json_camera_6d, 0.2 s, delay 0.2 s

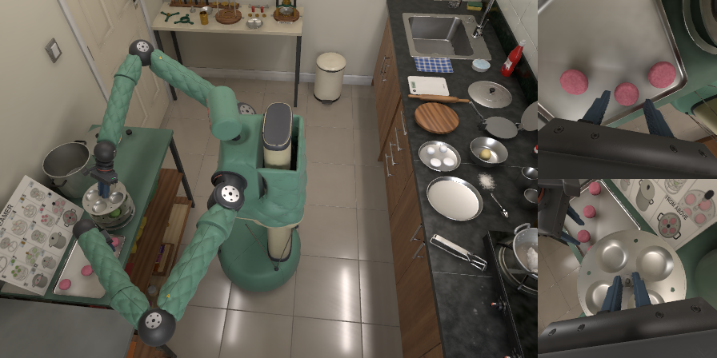R -733 67 1638, -23 87 43, -87 -38 31, 19. L -702 321 1587, 2 60 80, 76 -53 38, 58. Base. Camera 2274, -2 -60 -80
{"right": {"position": [-0.733, 0.067, 1.638], "rotation": [-0.435, 0.306, -0.847, -0.871, -0.381, 0.310], "gripper": 0.019}, "left": {"position": [-0.702, 0.321, 1.587], "rotation": [-0.647, -0.603, 0.466, 0.762, -0.527, 0.375], "gripper": 0.058}, "base": [0.000, 0.000, 0.000]}

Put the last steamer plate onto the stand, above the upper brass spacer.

{"right": {"position": [-0.736, 0.066, 1.640], "rotation": [-0.436, 0.309, -0.846, -0.871, -0.380, 0.310], "gripper": 0.000}, "left": {"position": [-0.701, 0.321, 1.586], "rotation": [-0.647, -0.604, 0.466, 0.762, -0.527, 0.376], "gripper": 0.058}, "base": [0.000, 0.000, 0.000]}
